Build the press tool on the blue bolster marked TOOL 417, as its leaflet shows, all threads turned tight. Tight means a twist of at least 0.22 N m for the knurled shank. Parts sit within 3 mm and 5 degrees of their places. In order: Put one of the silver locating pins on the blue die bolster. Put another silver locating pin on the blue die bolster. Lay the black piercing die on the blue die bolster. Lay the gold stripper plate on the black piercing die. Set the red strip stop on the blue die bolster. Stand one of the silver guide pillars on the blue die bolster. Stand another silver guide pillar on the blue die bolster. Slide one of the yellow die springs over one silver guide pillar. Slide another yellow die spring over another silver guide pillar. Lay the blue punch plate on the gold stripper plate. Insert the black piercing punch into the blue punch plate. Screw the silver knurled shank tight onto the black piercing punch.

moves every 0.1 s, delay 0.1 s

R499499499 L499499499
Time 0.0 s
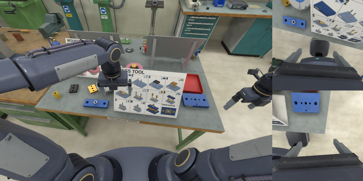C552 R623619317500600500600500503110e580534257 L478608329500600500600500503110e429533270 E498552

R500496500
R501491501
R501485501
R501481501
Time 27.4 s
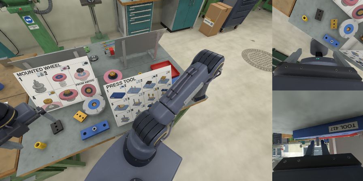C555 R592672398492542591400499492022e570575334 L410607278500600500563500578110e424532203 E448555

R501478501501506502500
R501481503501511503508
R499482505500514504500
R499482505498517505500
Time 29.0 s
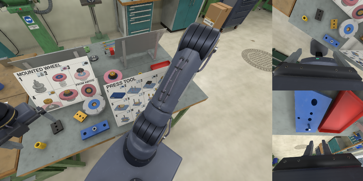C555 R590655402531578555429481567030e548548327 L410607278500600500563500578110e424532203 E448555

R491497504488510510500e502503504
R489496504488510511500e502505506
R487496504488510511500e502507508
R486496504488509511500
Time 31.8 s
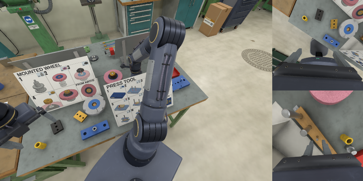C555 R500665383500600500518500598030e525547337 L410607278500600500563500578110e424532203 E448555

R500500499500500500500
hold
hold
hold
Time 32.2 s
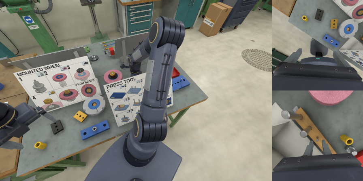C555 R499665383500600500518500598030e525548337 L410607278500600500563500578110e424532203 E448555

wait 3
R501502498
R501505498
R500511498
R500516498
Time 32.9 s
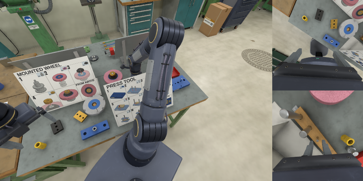C555 R500667382500600500518500598030e525548338 L410607278500600500563500578110e424532203 E448555

R500517498
R500515499
R500511499
R500506499
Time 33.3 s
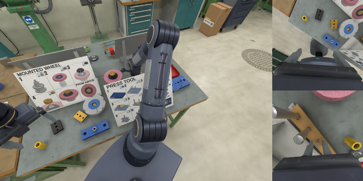C555 R499675382500600500518500598030e523552342 L410607278500600500563500578110e424532203 E448555

hold
hold
R500499499500500500470
hold
hold
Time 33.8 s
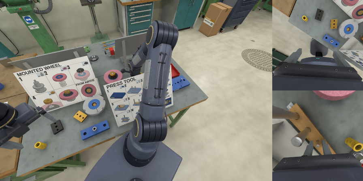C555 R499676382500600500518500598030e523553343 L410607278500600500563500578110e424532203 E448555

hold
hold
hold
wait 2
R500494498
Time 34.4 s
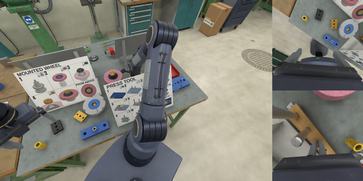C555 R499676382500600500518500598009e523553344 L410607278500600500563500578110e424532203 E448555

R500488498
R500481499
R501476500
R506474507
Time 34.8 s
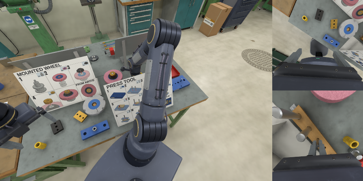C555 R499670382500600500518500598009e524550341 L410607278500600500563500578110e424532203 E448555

R513473517
R523476526
R532478533
R537483533500501500500
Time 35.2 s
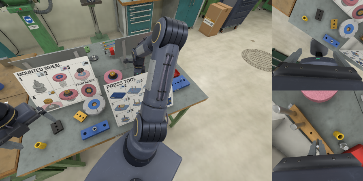C555 R507659391500600500518500598009e527548337 L410607278500600500563500578110e424532203 E448555

R541486530e515509506
R546488526
R548490520
R551492514501501500500
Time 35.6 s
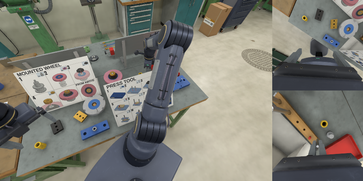C555 R525654404500600499519501598009e533551339 L410607278500600500563500578110e424532203 E448555

R552495506
R553497499
R553500493500501500500
R551504486
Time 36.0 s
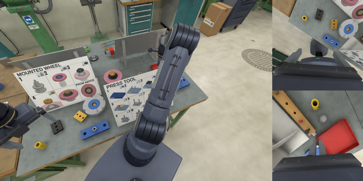C555 R548652406499600500520500598009e539553339 L410607278500600500563500578110e424532203 E448555

R550507481500501499500
R546512477
R544517476
R536520480
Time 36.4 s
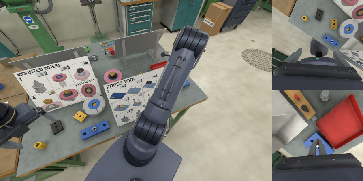C555 R571658397500600499521500598009e548555336 L410607278500600500563500578110e424532203 E448555

R528521485
R519519490
R511514495
R506508498
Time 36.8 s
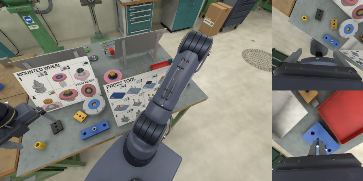C555 R579666393500600499521501598009e552559337 L410607278500600500563500578110e424532203 E448555

R504504498
R502502499
hold
hold
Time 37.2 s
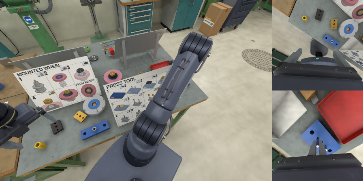C555 R581668392500600499521501598009e553560338 L410607278500600500563500578110e424532203 E448555

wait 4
R500500498
R500501499
R500502499500500501500
R500503499
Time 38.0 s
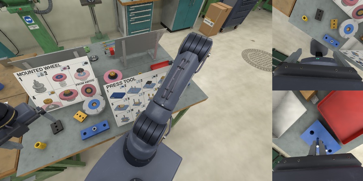C555 R581669393500600499521501598009e553560338 L410607278500600500563500578110e424532203 E448555

R500504499
R500504499
R500504499
R500504499
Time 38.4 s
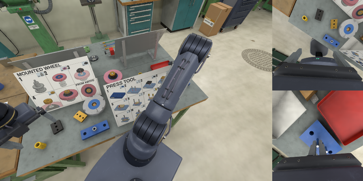C555 R581671393499600499521501598009e554562339 L410607278500600500563500578110e424532203 E448555

R500504499
R500504499
R500504499
R500504499
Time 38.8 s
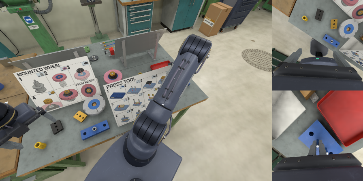C555 R581673393499600499521501598009e554563340 L410607278500600500563500578110e424532203 E448555

R500504499
R500504499
R500504499
R500504499
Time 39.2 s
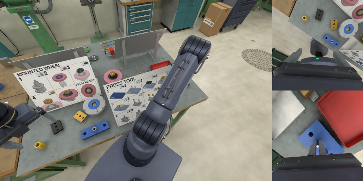C555 R581675393499600499521501598009e555564340 L410607278500600500563500578110e424532203 E448555

R500503499
hold
hold
R500499499
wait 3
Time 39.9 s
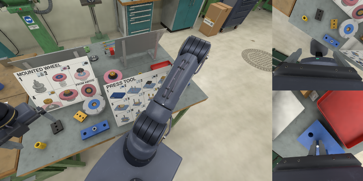C555 R581676393499600499521501598009e555565341 L410607278500600500563500578110e424532203 E448555

hold
hold
hold
hold
R500499499500500500513
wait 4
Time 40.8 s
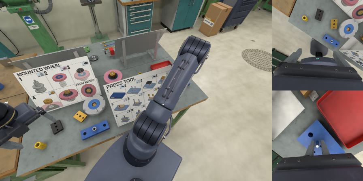C555 R581676393499600499521501598022e555565341 L410607278500600500563500578110e424532203 E448555

hold
R500493499 L496500493500499500500
R500487499 L490500485500498500500
R500480498 L481499473500497500500
R499475498500500500540 L475499463500495500500
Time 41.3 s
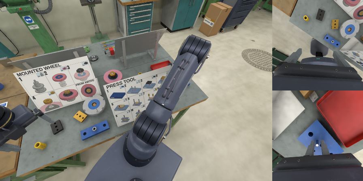C555 R581673393499600499521501598022e554563340 L408607275500600500561500579110e424532200 E448555

R498466500500500500540 L471499457500493500500
R495459502500500500540 L468499455500493500500
R489454506500501500540 L467498454500493500500
R481453509500502501532 L467498454500493500500
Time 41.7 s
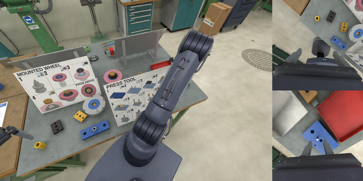C555 R580660393500600499521501598046e551557336 L396607259500600500554500584110e428532190 E448555

R472456511500503501500 L467498455500493500500
R465460512500504500500 L466498454500492500500
R459468512500504500500 L467498455500492501500
R455473511500505500500 L467497455499493501500
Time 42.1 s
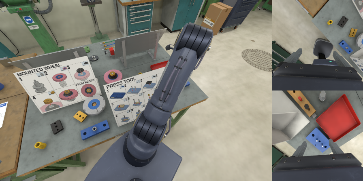C555 R568641398499600499525501597078e544549332 L381606240501600501544499590110e433533183 E448555

R451477509500505500500 L466497454499493500500
R448481507500505500500 L466498454500493500500
R447486504500506500500 L466498455500493501500
R446489500500506500500 L467498456500493501500
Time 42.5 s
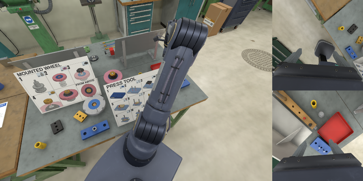C555 R548631403499600500532500595078e538545330 L367605221501600501535499594110e434533182 E448555

R445491498500505500500 L469499460499494500500
R447493496500505500500 L474501466499495500500
R447496493500506501500 L481501474500496501500
R446498490500506501500 L487501481500497501500
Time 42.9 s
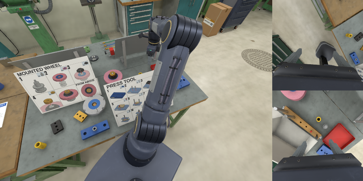C555 R524627403500600500540500592078e533543329 L353605204501600500526500597110e428533186 E448555

R447499487500505500500 L493501488
R448500486500505500500 L496501493
R448501484500505501500
R448502482500505501500
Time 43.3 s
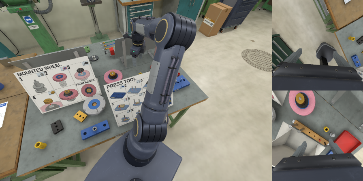C555 R501627398500600500548500588078e528542330 L349606198500600500524500597110e426534187 E448555

R450502480500505500500
R450503478500506500500e489503506
R451504477500505500500
R452505475500505500500
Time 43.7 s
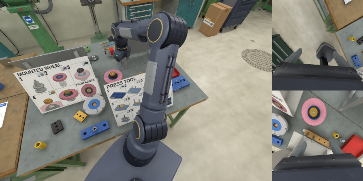C555 R478628390500600500555500584078e523542331 L349606198500600500523500597110e426534187 E448555

R452505473500505501500
R452507472500505501500
R454507472500504500500
R454507470500504500500
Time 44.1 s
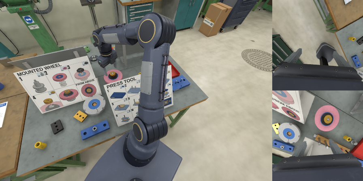C555 R458631380500600500561500579078e515544334 L349606198500600500523500597110e426534187 E448555

R456508470500505501500
R457509468500505501500
R457509467500504500500 L501499499
R457510467500504500500
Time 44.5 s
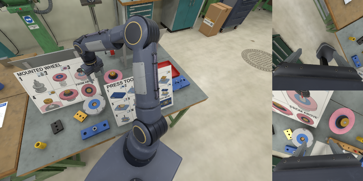C555 R438635367500600500566500575078e504546336 L349606198500600500523500597110e426534187 E448555

R459511466500504501500
R460512466500504501500
R460512464500504500500e466512498
R461514464500503500500
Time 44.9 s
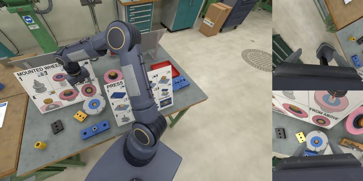C555 R419639352500600500571500571078e489549335 L349605198500600500523500597110e426534187 E448555

R463515465500503501500
R464515464500503501500
R465517464500503500500
R465519464500503500500
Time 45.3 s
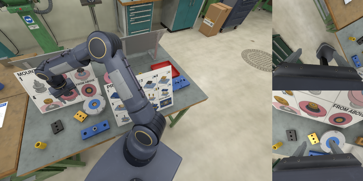C555 R402646337500600500574500567078e474555332 L349606198500600500523500597110e426534187 E448555

R466521465500503501500
R467524464500503501500
R469527467500503501500
R470530468500502501500
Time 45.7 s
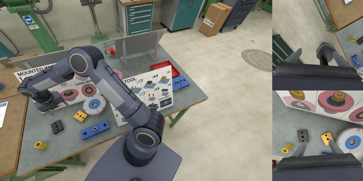C555 R387656322501600500577499563078e458564324 L349606198500600500523500597110e426534187 E448555

R475531474500502501500
R481530480
R488525488e485524494
R493520493
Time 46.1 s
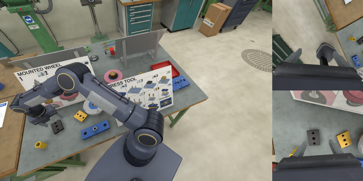C555 R375671309500600500579499561078e444578316 L349606198500600500523500597110e427534188 E448555

R497512498
R499506499
R500502500
R501501500
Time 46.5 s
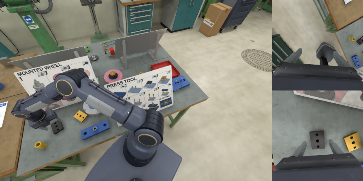C555 R373675308500600500579500561078e443581316 L349605198500600500523500597110e427534187 E448555

hold
hold
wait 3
R503499501 L503498500
hold
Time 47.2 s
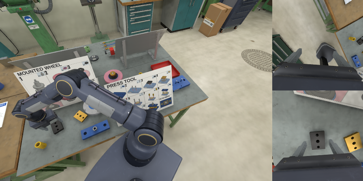C555 R373676308500600500579500561078e443581316 L349605198500600500523500597110e427534187 E448555

hold
hold
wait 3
R502503499
R502507498
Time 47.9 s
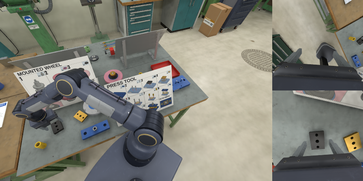C555 R373676308500600500579500561078e443581316 L350605198500600500523500597110e427534187 E448555

R502512498500499500500
R502514498
R501512499
R501508500
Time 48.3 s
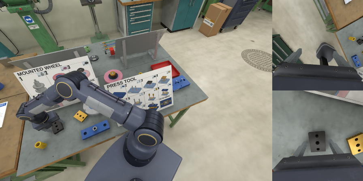C555 R374681307500600500579500562078e442583316 L350605198500600500523500597110e427534187 E448555

hold
hold
R501499500500500500460
R501499500500500500460
R501499500500500500460
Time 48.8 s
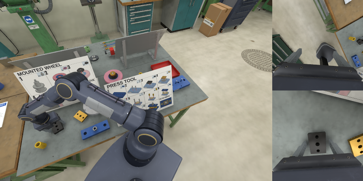C555 R374683308500600500579500562078e441585316 L350605198500600500523500597110e427534187 E448555

R502499500
R502499500500500500460
R501499500500500500460
R501499500500500500490
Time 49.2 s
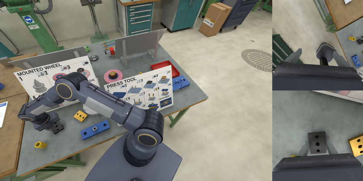C555 R374683307500600500579500562056e441585315 L350605198500600500523500597110e427534187 E448555

R501499500500500500490
R501499500500500500490
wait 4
R502494500
R502487501
R505479506500502500500
R512475512500504500500
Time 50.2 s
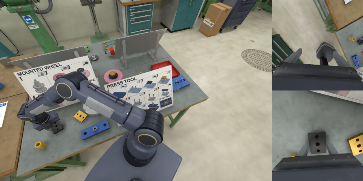C555 R374681308500600500579499562056e442583315 L350605198500600500523500597110e427534187 E448555

R522472522500506500500
R531471531500508500500
R537473535500510500500
R539476533500510500500
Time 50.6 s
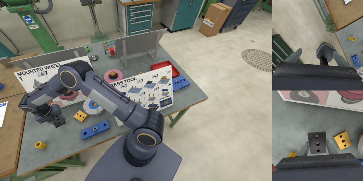C555 R382670316500600500584499555056e450572321 L350605198500600500523500597110e427534187 E448555

R541477533500510500500e535474520
R542478532500510500500e536477519
R543479532500510500500
R544479531500510499500
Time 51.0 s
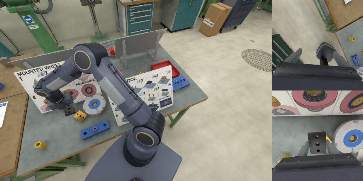C555 R401660332500600500592500540056e470558330 L350605198500600500523500597110e427534187 E448555

R544480530500509499500
R544480530500509500500
R544481529500510500500
R545482528500510500500
